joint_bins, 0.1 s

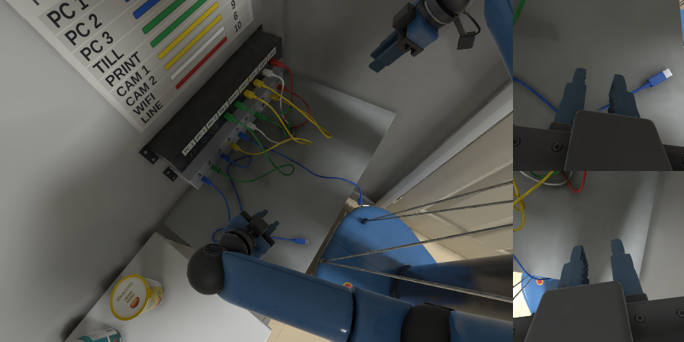R joints 20 -17 140 17 -99 -32, 385 -258 1042, 47 14 -87, 31 -95 1, 28. L joints 18 0 92 38 -103 -117, 422 184 893, 0 -63 -77, -97 19 -16, 28. Torso joints 789. Base. Camera 308 269 1464, 34 -29 -90, -81 -57 -13

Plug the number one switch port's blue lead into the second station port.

128 128 128 128 128 128 75 121 126 132 115 125 111 76 128 128 128 128
